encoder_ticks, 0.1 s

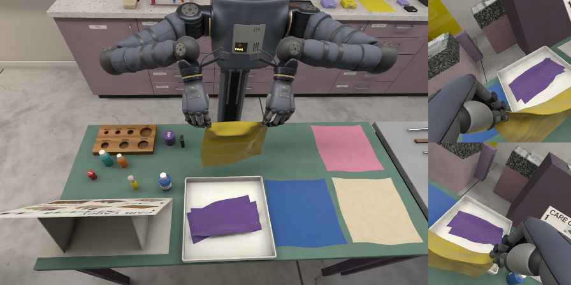R joints 74 57 -56 127 63 -86 67, 495 -179 277, 4 19 -98, 100 0 4, 0, tips 14 49 124, 22 52 126, 3 45 124, -13 47 122, -28 49 109. L joints 95 29 -82 118 60 -87 91, 497 11 276, 3 -18 -98, -100 1 -3, 0, tips 16 -47 125, 23 -53 127, 3 -46 125, -13 -47 122, -27 -49 109. Torso joints 741. Base. Camera 978 -198 826, -59 6 -80, 6 100 3
2891,2692,1405,3494,2763,1066,2816,0,14,49,124,22,52,126,3,45,124,-13,47,122,-28,49,109,3128,2383,1118,3393,2733,1061,3087,0,16,-47,125,23,-53,127,3,-46,125,-13,-47,122,-27,-49,109,741,0,0,2048

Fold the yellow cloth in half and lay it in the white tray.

2880,2743,1425,3485,2792,1094,2770,0,20,86,102,19,28,114,5,35,118,-13,47,122,-28,49,109,3143,2328,1105,3359,2732,1059,3110,0,20,-85,103,18,-28,114,5,-35,119,-13,-48,122,-27,-49,109,738,0,0,2048
